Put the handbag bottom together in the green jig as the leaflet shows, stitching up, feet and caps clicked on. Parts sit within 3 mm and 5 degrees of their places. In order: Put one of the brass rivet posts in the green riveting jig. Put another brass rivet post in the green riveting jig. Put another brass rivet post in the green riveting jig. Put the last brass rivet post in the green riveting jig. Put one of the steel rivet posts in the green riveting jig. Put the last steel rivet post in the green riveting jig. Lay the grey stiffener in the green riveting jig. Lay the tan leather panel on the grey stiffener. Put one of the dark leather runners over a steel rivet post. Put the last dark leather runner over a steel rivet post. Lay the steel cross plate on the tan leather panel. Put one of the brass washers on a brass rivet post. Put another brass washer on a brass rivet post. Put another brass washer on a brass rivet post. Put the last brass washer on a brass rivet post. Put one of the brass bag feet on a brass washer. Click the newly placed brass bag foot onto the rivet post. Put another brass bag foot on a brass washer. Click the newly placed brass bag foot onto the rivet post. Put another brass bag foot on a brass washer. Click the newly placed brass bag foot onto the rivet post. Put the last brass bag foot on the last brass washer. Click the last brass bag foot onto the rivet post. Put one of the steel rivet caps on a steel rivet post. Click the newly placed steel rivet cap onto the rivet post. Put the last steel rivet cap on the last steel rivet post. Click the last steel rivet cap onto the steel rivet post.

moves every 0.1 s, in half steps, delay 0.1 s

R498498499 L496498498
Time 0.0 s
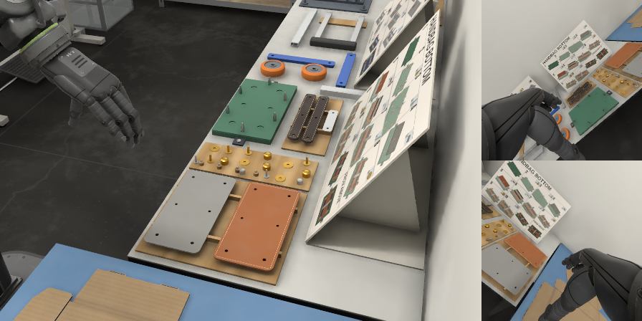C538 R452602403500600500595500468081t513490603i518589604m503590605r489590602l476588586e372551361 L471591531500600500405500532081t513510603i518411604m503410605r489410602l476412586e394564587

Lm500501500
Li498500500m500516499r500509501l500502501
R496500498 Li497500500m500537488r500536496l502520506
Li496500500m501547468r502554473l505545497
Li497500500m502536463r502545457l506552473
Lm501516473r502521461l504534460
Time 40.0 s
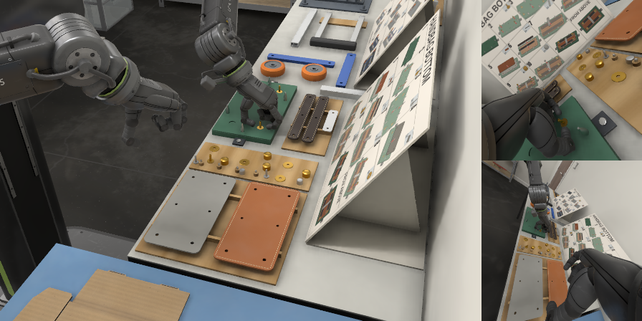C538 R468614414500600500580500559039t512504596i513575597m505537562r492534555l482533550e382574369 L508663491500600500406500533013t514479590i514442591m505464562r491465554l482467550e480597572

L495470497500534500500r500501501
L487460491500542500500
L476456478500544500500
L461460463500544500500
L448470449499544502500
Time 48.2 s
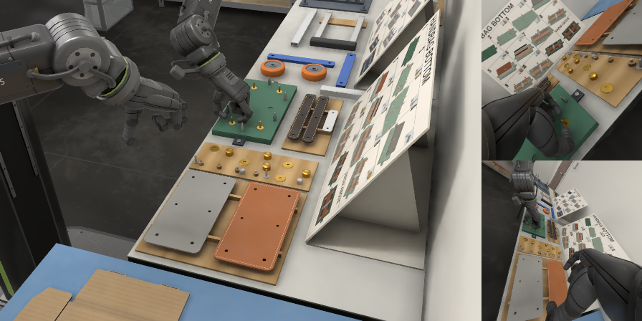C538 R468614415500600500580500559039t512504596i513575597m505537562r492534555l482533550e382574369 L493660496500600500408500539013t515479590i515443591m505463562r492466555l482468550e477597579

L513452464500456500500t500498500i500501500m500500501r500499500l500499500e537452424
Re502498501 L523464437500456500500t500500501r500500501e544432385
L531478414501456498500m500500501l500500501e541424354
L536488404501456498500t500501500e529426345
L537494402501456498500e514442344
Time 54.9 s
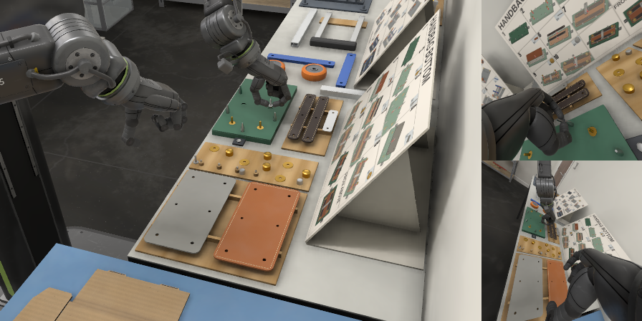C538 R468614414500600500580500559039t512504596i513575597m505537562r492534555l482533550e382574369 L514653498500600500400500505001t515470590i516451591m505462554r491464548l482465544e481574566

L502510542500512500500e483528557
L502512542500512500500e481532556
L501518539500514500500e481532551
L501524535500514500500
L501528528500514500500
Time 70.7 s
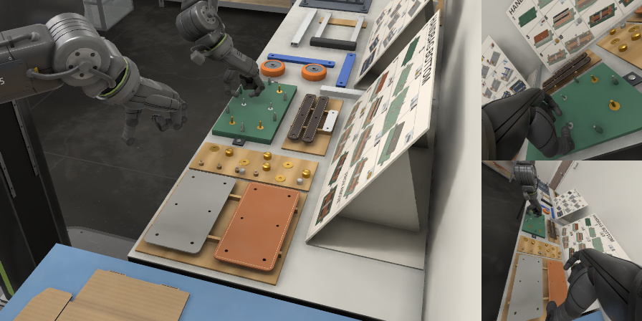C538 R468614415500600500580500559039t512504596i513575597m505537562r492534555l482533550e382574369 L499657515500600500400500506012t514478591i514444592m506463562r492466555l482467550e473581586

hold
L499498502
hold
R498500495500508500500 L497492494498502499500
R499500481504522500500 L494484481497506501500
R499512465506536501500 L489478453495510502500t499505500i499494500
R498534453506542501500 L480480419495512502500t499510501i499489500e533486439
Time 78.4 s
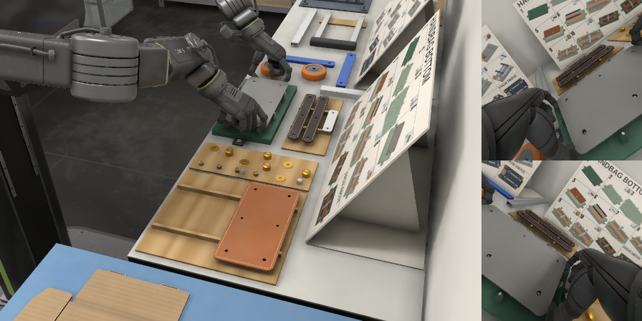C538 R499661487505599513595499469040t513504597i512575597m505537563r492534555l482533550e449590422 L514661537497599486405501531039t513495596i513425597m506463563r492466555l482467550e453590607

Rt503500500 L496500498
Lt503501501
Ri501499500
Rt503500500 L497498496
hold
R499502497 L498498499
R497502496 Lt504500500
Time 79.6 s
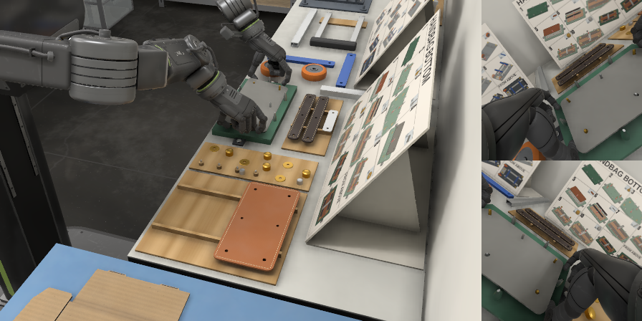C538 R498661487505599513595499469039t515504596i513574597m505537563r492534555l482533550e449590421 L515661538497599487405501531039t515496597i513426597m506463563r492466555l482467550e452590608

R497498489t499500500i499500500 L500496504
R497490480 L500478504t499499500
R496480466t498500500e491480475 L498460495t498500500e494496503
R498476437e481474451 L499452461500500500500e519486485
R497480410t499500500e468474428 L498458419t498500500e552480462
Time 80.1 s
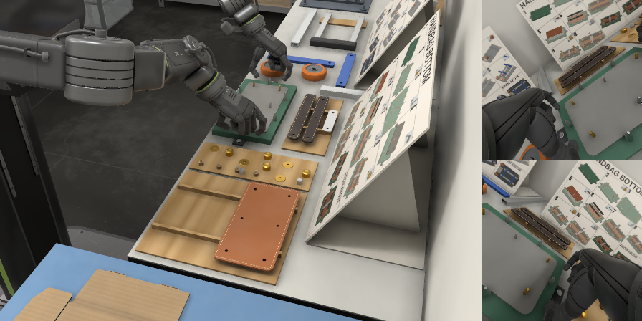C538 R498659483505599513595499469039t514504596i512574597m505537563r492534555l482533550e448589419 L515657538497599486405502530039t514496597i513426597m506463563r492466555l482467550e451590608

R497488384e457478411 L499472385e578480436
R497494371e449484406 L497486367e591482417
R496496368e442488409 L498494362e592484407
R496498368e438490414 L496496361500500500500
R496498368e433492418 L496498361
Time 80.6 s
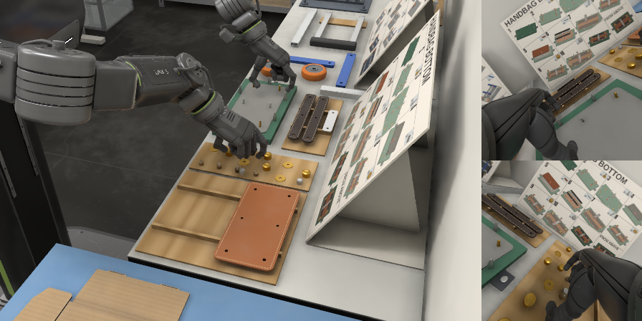C538 R498657455505599513595499469039t513504596i512574597m505537563r492534555l482533550e436584397 L515653510496599487405501530039t513496597i513426597m506463563r492466555l482467550e470585591

R497498367e433492427 L497498359
R497500367e432492433 L497498359
R497498367e430494439 L497498359
R496498368e433494448 L496498361
R496498368e436496454 L496498361
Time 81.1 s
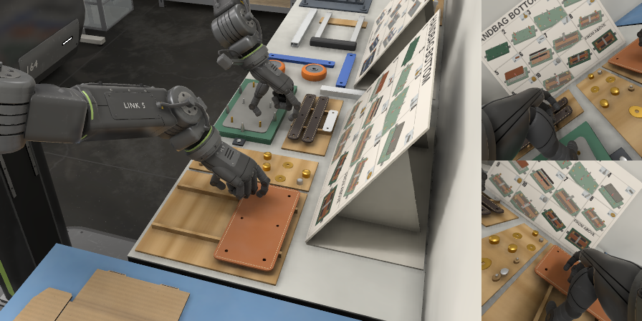C538 R498657430505599513595499469039t513504596i512574597m505537563r492534555l482533550e424582385 L515653483496599487405500530039t513496597i513426597m506463563r492466555l482467550e481584570

R498498369500502500500e440502460 L498498362
R498500369e440514463 L499500363
R498500374e450516471 L498508369499502502500
R498500383500500500500e461510479 L498516378
R498504408e474514486 L498526408
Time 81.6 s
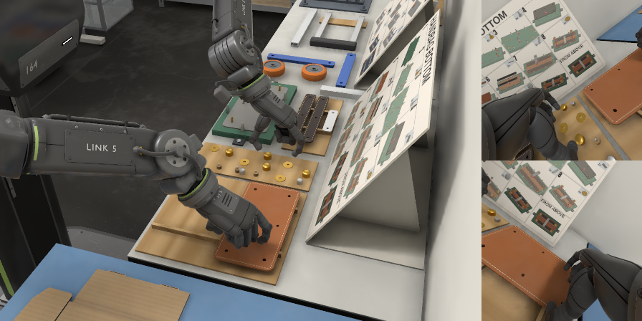C538 R497658399505599513595500469039t513504596i512574597m505537563r492534555l482533550e409583375 L515654452495599487405499531039t513496597i513426597m506463563r492466555l482467550e486587537

R499506436e482520490 L499532443
R498506467 L500524475
R498502487 L501514494
hold
R499498502
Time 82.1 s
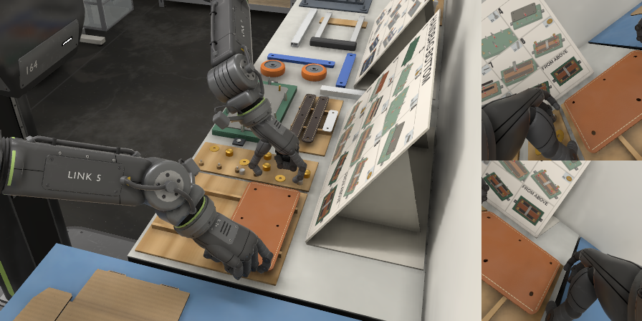C538 R497659390505599513595500469039t513504596i512574597m505537563r492534555l482533550e406586373 L515659444495599487405499531039t513496597i513426597m506463563r492466555l482467550e484591529

hold
hold
R498510504 L499508502
R499520506 L498518499498498499500
R499524506 L498524499
R499522506 L499520497
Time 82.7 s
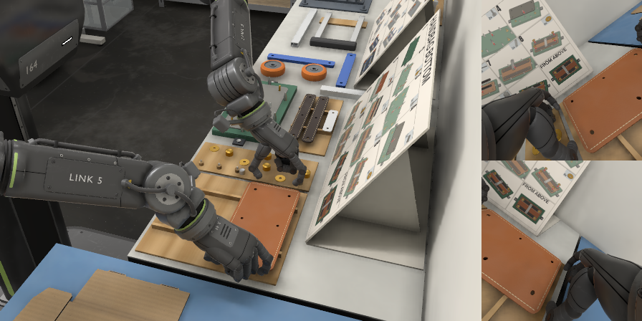C538 R497662391505599513595500469039t513504596i512574597m505537563r492534555l482533550e406587374 L515661443496599486405500531039t513496597i513426597m506463563r492466555l482467550e484593528

R501514507 L497514496
R501506510 L494506494
R501500510 L494500494
R501496510 L496496495
R500482509 L498480499
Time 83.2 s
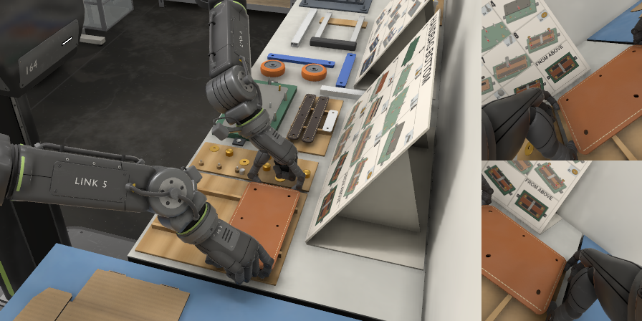C538 R498663392505599513595500469039t512504596i512574597m505537563r492534555l482533550e407588374 L514663442496599486405500530039t512496597i513426597m506463563r492466555l482467550e484595527

R500464513 L498462508
R500448538500500500500 L498448533
R499444565i501500500 L496446562
R500456591e526478514 L498456588500500500500t502500500e511464584
R499472606t502499500i501501500e537484520 L499474602i500499500e507470595
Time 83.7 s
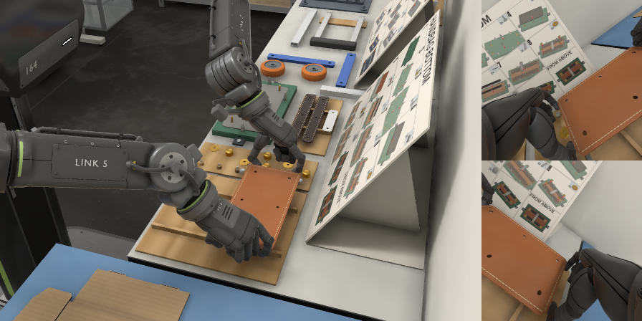C538 R498656398505599513595500469039t511504596i512574597m505537563r492534555l482533550e407585374 L514655448496599486405501530039t511496597i512426597m506463563r492466555l482467550e485590532

R499484611e546490525 L498486608
R498492613 L497494610t503500499
R497496614t503500500 L497498610i501500500
R497498614i501500500 L497498610
R497498614e561504542 L497498610t503501500
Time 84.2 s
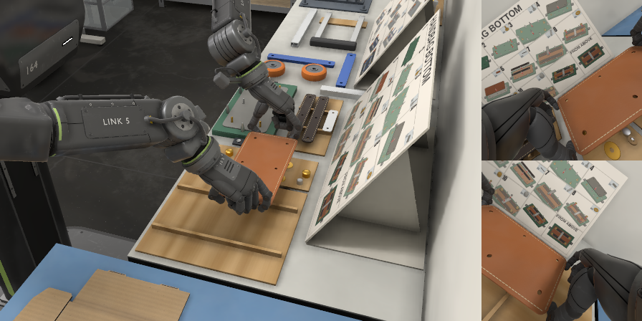C538 R498653423504599513595500469039t512504596i512575597m505537563r492534555l482533550e418584380 L514653473496599486405501530039t512496596i512425597m506463563r492466555l482467550e484586558

R500498614e565502549 L497498610
R500498614e564502553 L497498610
R498498613t503499500e562502557 L497498610t504500501
R498498613i502500500 L495500609e455498592
R498498613 L495498609e449496590
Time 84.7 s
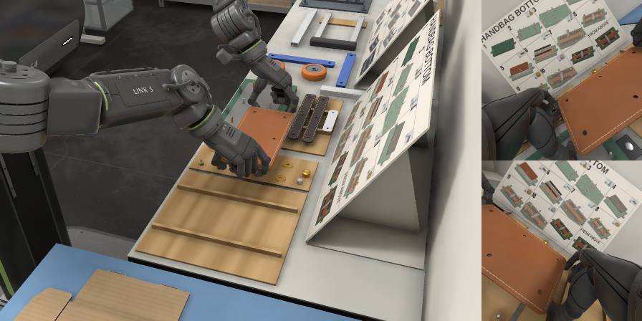C538 R498653444505599513595500469039t512504596i512575597m505537563r492534555l482533550e428584388 L515653494496599486405501530039t512496596i513425597m506463563r492466555l482467550e479586576

R498498613 L495498609e444496586
R498498613 L496498607
R498498613 L496498607
R498500613i500500501 L496500607
R498502613 L496502607
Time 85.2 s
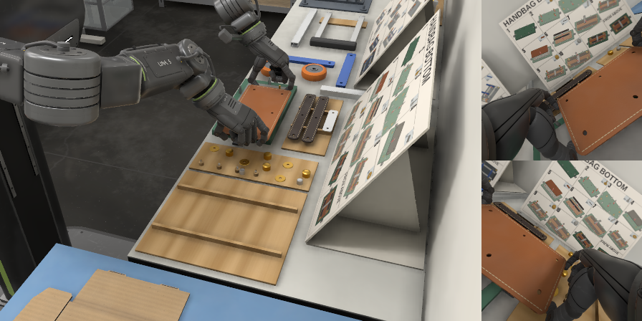C538 R498653470504599513595500469040t513504596i513575597m505537563r492534555l482533550e443586406 L515653520496599486405500530039t512496597i513425597m506463563r492466555l482467550e463586599

R496506607 L496506603
R495512588t503500500e532518575 L495514584t504500500
R497518564e522514560 L497520560
R499516536i501499499 L496516532
L498508512
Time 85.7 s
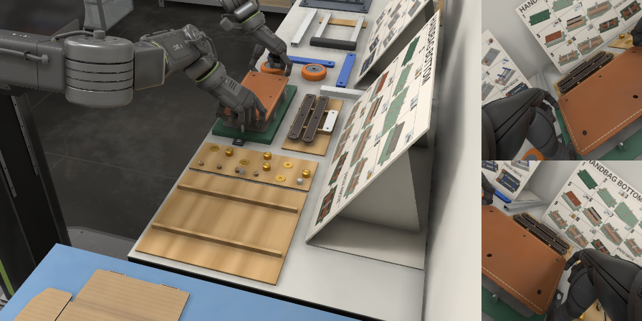C538 R498656487504599513595500469039t513504596i513575598m505537563r492534555l482533550e449590420 L515656537496599486405500531039t512496597i513425597m506463563r492466555l482467550e452589608

R499502506
hold
hold
R497498501500500500500
R498500499 L496500495
R499504497499500497500t502500501 L494504494499498497500
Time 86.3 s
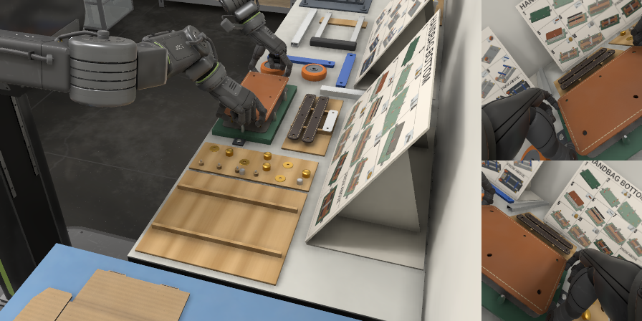C538 R498657488504599513595500469039t513504596i513574597m505537563r492534555l482533550e449590421 L515657537496599486405500531039t512496597i513425597m506463563r492466555l482467550e451589608

R499510497 L495510493
R499512497i500500501 L496512495
R498512499t503500500 L496512495
R500510500 L496510495
R498510499i501500500 L497510496
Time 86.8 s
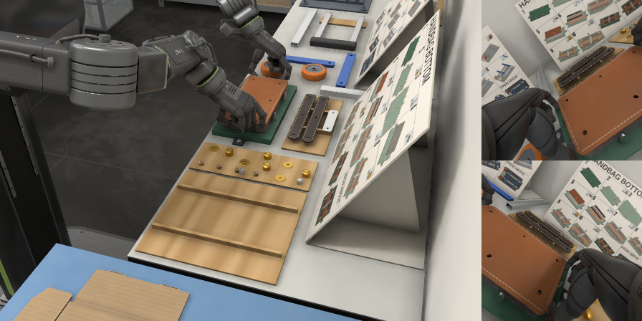C538 R498660487506599513595499469039t512504597i512575598m505537563r492534555l482533550e449592421 L514659537497599486405501530039t512496597i513425597m506463563r492466555l482467550e452590608

R498510499 L497510496
R497508501
Lt504500499
hold
Rt503499500 L497500496
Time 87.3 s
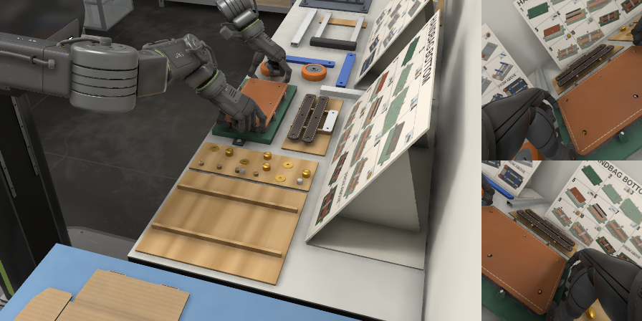C538 R498661487505599513595499469039t512505596i512575597m505537563r492534555l482533550e449593421 L514661537497599486405501530039t513496596i513425597m506463563r492466555l482467550e452590608

Lt504501500
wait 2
R498502499 L496498498
R497502496i501499499 L497498501t504501501
hold
R497502494t503499500 L499500502t504500501
Ri501500500 L498500504
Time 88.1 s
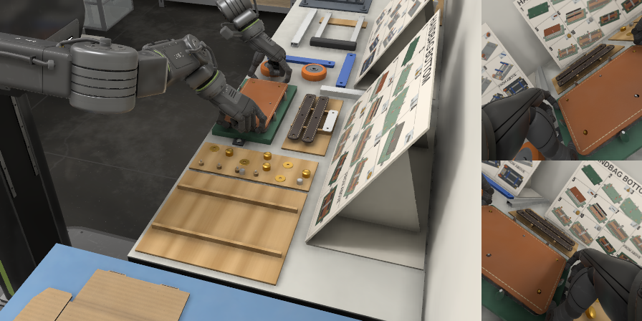C538 R498661487505599513595499469039t513504596i513574597m505537563r492534555l482533550e449593421 L514661537497599486405501530040t514496596i513425597m506463563r492466555l482467550e452590608

R497500494 L498500504
R497500494i500500501 L500500504t502500500
R496496491498498499500t500499501i499500501 L500496504501500498500t501500500
R498480492498488499500 L499484502504500497500t499500500
R496456491496478498500t498500500 L502470492505500498500t498497497i500503497
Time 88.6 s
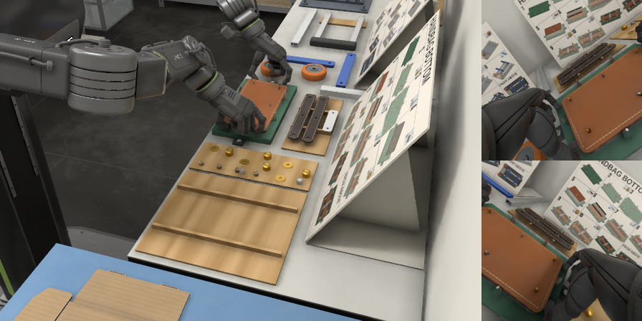C538 R498661486505599513595499470040t515503596i513574597m505537563r492534555l482533550e449593420 L515661538497599486405501530039t516496597i513425597m506463563r492466555l482467550e452590608

R492426485496472498500t498501500e486442467 L512464466507500499500t497492494i500508494e533480477
R488402475496470500500e477424454 L525468434508500498500t498488495i500512495
R482390458496468500500e466422441 L535478410508500498500t500490496i501511497
R474386443496468500500e452424426 L543488396508500498500t500493498i500505499
R468392425496468500500e436430413 L544492390508500498500i500505500
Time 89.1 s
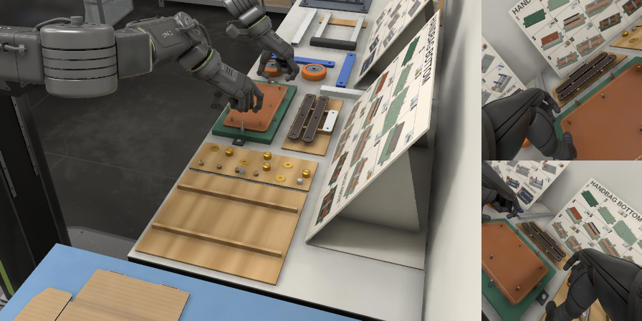C538 R495641479504599510600497493039t513504597i513574598m505537563r492534555l482533550e443578408 L521655526498600492405500530020t514484590i514439591m506463563r492466555l482467550e464586598

R462400415496468500500e424438409 L542496389508502498500t500499500
R459412405495468502500 L539502394506502497500i500503500
R455422398495468502500 L536508404506500497500t500498501
R452432392495468502500 L528514427506500497500t500499500i500502499
R450442386496468500500 L518518450506500497500t500497499i501505498m500500498r500500498l501500498
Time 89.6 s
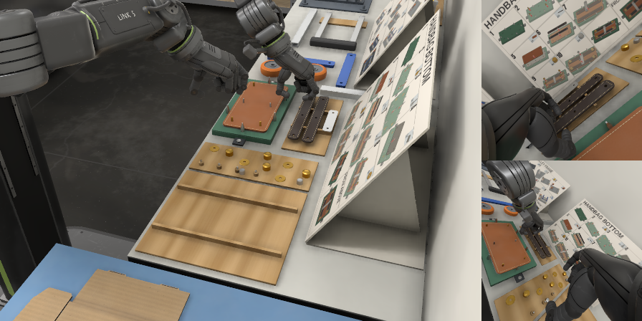C538 R488624462502600507599497514039t513504597i513574598m505537563r492534555l482533550e429569392 L529656506499600497405500531017t514482591i514442592m506463563r492466555l482467550e476584581

R449452381496468500500e380502419 L507514474t500500499i500501500m499500500r499500500l501500500
R447460380496468500500 L501508489t500497499i500502500m500500499l500500499
R446470377495468502500 Lt500499500i499497501m500500501r500500501l500500501
R446480377495468502500 L500500500500500500500
R448488378495468502500
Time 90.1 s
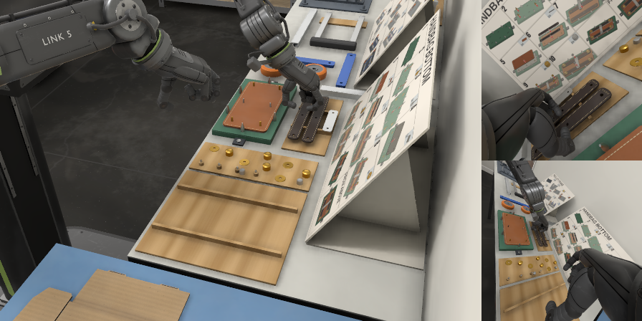C538 R476615434501600504592498539039t513504597i513574598m505537563r492534555l482533550e398571373 L531658501500600500405500531013t514479590i514443591m505463562r492466555l482467550e480586573

R451494385496468500500 Li500499500
R459498407496468500500
R469500431496470500500
R481498460496478503500
hold
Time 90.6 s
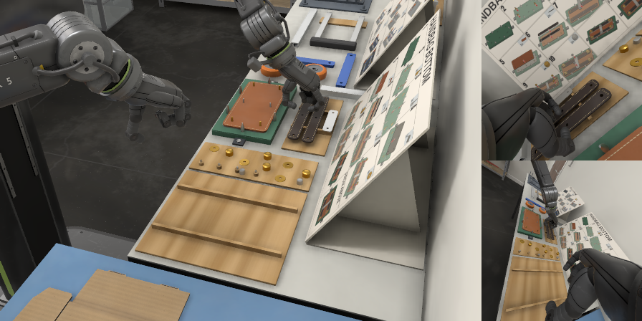C538 R468614416501600501582498557039t513504597i513574598m505537563r492534555l482533550e384578369 L531658501500600500405500531014t514479590i514442591m505463562r492466555l482467550e480586573

R496500495499496502500
hold
hold
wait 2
L497508501
L496516500
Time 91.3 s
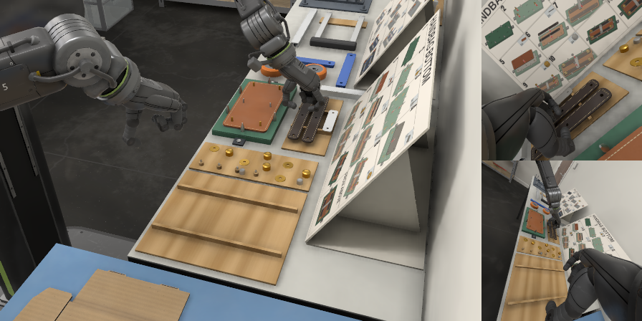C538 R468615415500600501580499559039t513504597i513574598m505537563r492534555l482533550e383578368 L531659501500600500405500531014t514479590i514442591m505463562r492466555l482467550e480586573

L496520500501500498500
L497516501
L497510501
L500506500
hold
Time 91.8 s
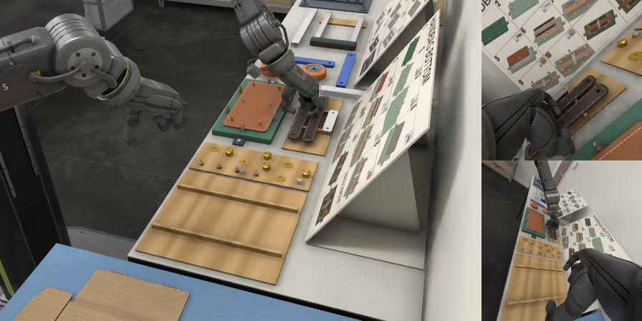C538 R468615415500600501580500559039t513504597i513574598m505537563r492534555l482533550e383578368 L531662501500600500405500531014t514479590i514442591m505463562r492466555l482467550e480588572

hold
hold
Lt501496501i501504501
hold
Li501505500
Lt500499500i500501500
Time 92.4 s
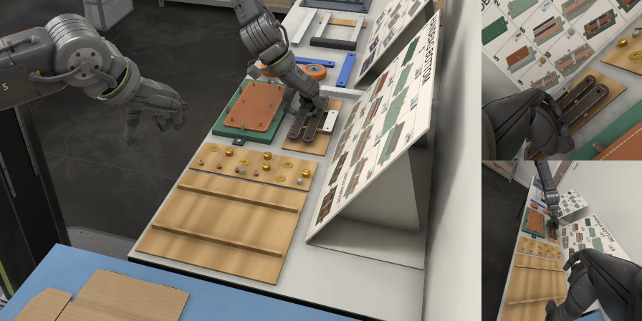C538 R468615415500600501580499559039t513504597i513574598m505537563r492534555l482533550e383578368 L531662501500600500405500531010t514477591i515445592m505463562r492466555l482467550e481588572

Lt500499498i500503498m500500499
Lt500496497i500505497m500500497r500500498l500500498
Lt501494497i501507497l501500498
L497498501m500500497r500500497
L497496501t500493497i501508497m500500497l501500498
L497490501r500500498
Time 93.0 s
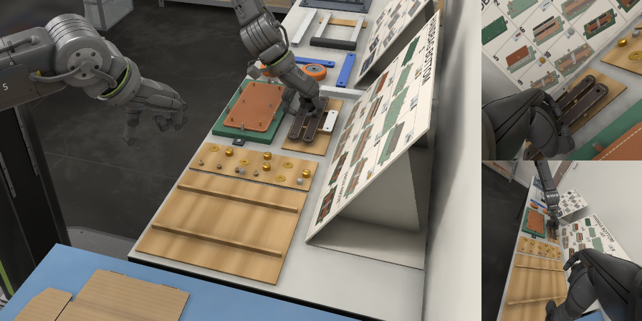C538 R468615415500600501580500559039t513504597i513574598m505537563r492534555l482533550e383578368 L531662501500600500405500531010t515477591i515445592m505463559r492466553l483467548e481588572

L497478501m500500497r500500498l500500498
L496464503
L485452508m500500498r500500498l500500498
L461444517m500500498r500500498e485466528
Re502494501 L437448527
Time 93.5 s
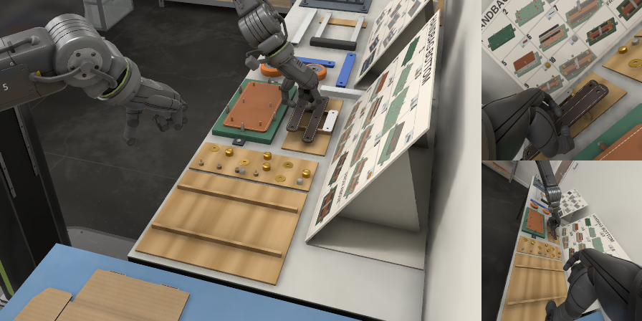C538 R468615415500600501580500559039t513504597i513574598m505537563r492534555l482533550e383578368 L528655502501600500405501531010t514477591i514445592m505463555r492467550l482467545e479584575

L420462534m500499498r500499498l500499498
L411476538
L405492541501500503500
L405504541
L406514540r499499499l500499500
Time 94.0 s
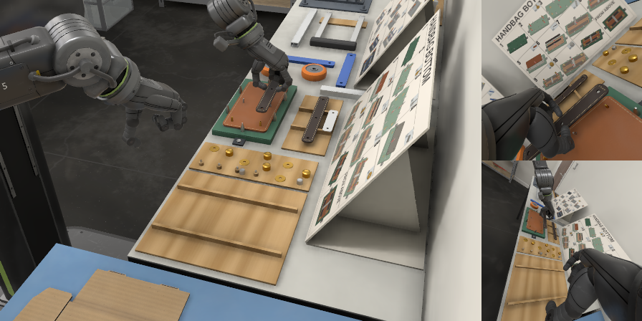C538 R468615415500600501580499559039t513504597i513574598m505537563r492534555l482533550e383578368 L510650510501600500405501531011t514477591i514445592m505462553r492466548l482466543e472582588

L418524533
L442532523
L466530513
L485520508
hold
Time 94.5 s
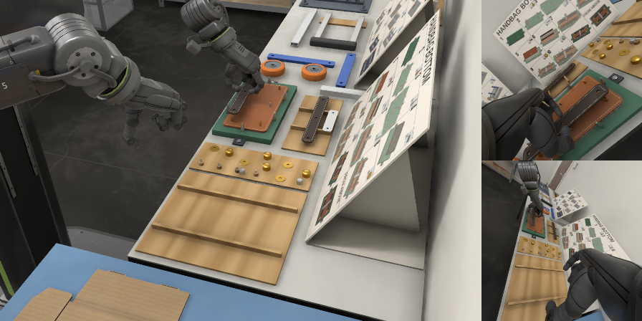C538 R468615415500600501580500559039t513504597i513574598m505537563r492534555l482533550e383578368 L499655514500600500405500531011t514477591i514445592m505462553r491465547l482465543e468586593

hold
L497498501
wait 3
L498500499
hold
hold
L498498499
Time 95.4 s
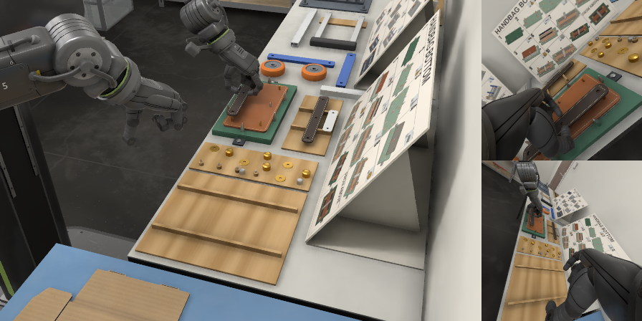C538 R468615415500600501580500559039t513504597i513574598m505537563r492534555l482533550e383578368 L499656514500600500405500531011t514477591i514445592m505462553r491465547l482465543e468586593

hold
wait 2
L496502503496500491500
L495504502493502483500
L494506503492502477500e492514511
L493508501492504477500
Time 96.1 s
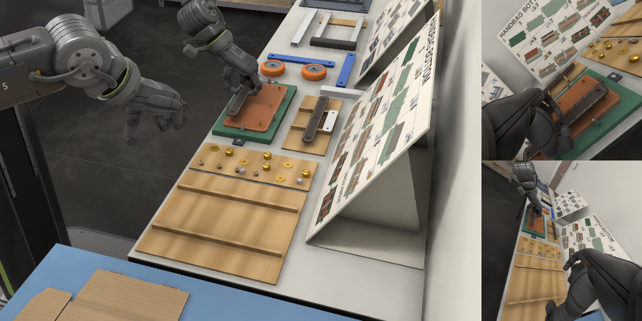C538 R468615415500600501580500559039t513504597i513574598m505537563r492534555l482533550e383578368 L499656514506600498405506531011t514477591i514445592m505462553r491465547l482465543e468588594

L495508502
L497508501
L499506502499500497500
hold
hold
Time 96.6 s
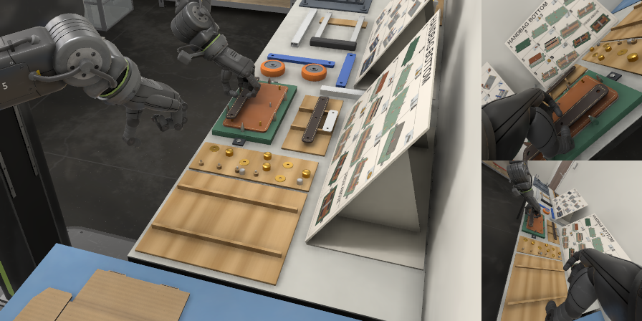C538 R468615415500600501580500559039t513504597i513574598m505537563r492534555l482533550e383578368 L499658514514599495406515532011t514477591i514445592m505462553r491465547l482465543e467590595

hold
L500500500504500514500
L501500498506500526500
L501502498506500526500
L498502499
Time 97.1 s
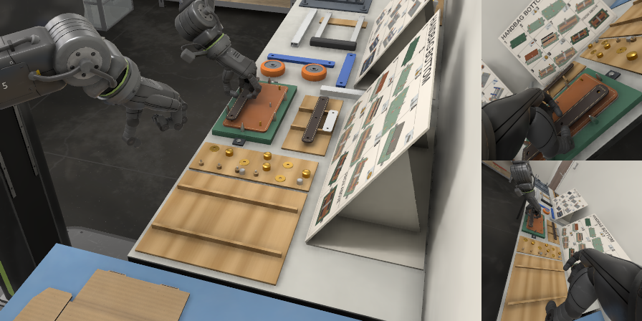C538 R468615415500600501580500559039t513504597i513574598m505537563r492534555l482533550e383578368 L498659514503600498405504532011t514477591i514445592m505462553r491465547l482465543e468588594

L498506499
L497508501
L497510501
L499510502
L499508502
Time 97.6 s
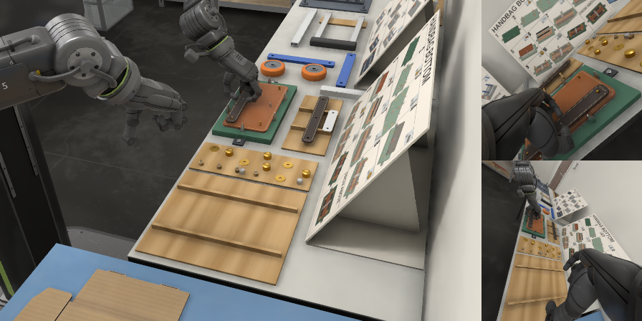C538 R468615415500600501580500559039t513504597i513574598m505537563r492534555l482533550e383578368 L498660514501600498405501532011t514477591i514445592m505462553r491465547l482465543e468588593

Lt499493497i502508496r500499500
hold
hold
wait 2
Lt500495498i501506497
Lt500499499i500502499
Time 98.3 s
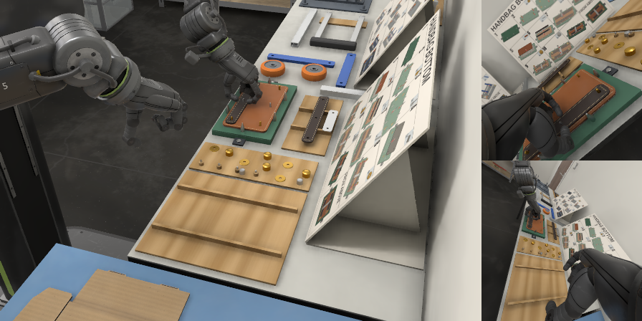C538 R468615415500600501580500559039t513504597i513574598m505537563r492534555l482533550e383578368 L498661514501600498405501532011t514477591i515445592m505462553r491464547l482465543e468589593

Lt500501500i500499500
Lt500502500i500498500
Lt500503500i500497500
Lt499503500i499496500m500501503r500501502l500501502
Lt500502500m500501506r500501503l500501503
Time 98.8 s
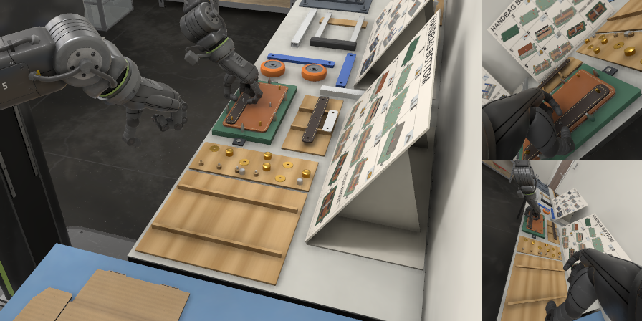C538 R468615415500600501580500559039t513504597i513574598m505537563r492534555l482533550e383578368 L498661514501600498405501532014t514479590i515443592m505462553r491464547l482465543e468589593

Lm500502506
Lm500500505r500501506l501502503
Lm500500504l501502503
L500494500
L501482498
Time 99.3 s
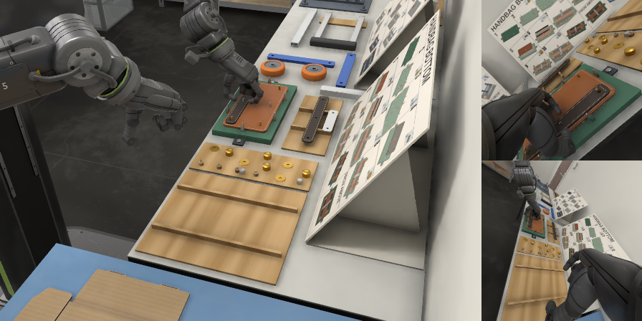C538 R468615415500600501580500559039t513504597i513574598m505537563r492534555l482533550e383578368 L498661514501600498405501532016t514481590i514441592m505464561r492466554l482468548e468589593

L512470495t500499500i500501500r500500501l500499502e503482495
L539466483l500499501e515472481
L570472472
L594482460502498501500
L608490456
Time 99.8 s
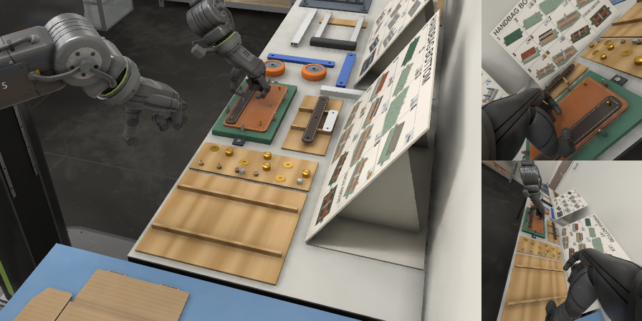C538 R468614415500600501580500559039t513504597i513574598m505537563r492534555l482533550e383578368 L504656512501600498405501532015t514480590i514441592m505464562r492466555l482467550e470585590

L612494454
L612496454e540496426
L605502457e537498424
L596508461e533500422
L573516471501498498500e525510438
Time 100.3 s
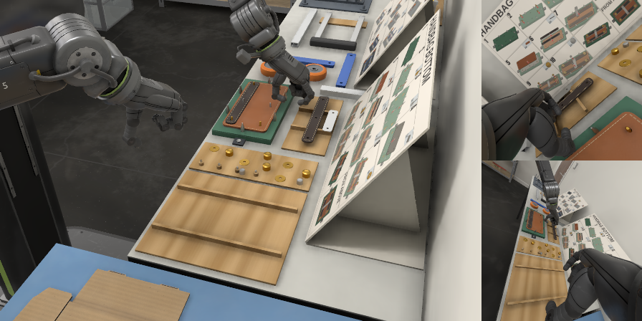C538 R468615415500600501580500559039t513504597i513574598m505537563r492534555l482533550e383578368 L529656501499600499405499532015t514480590i514441592m505464562r492466555l482467550e480583572

L549518481
L524514490
hold
hold
hold
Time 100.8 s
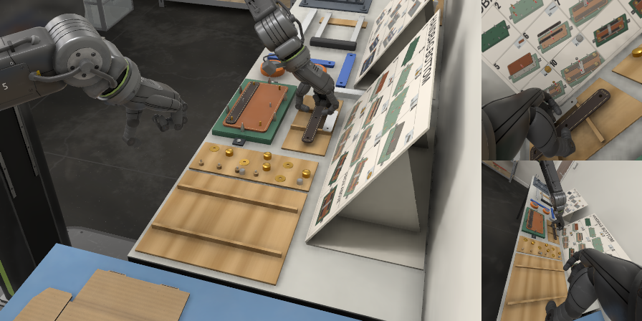C538 R468615415500600501580499559039t513504597i513574598m505537563r492534555l482533550e383578368 L538659498499600500405499531015t514480590i514441592m505464562r492466555l482467550e482585567

L499500502
L499508502
L499518502
L499520502
L499516502
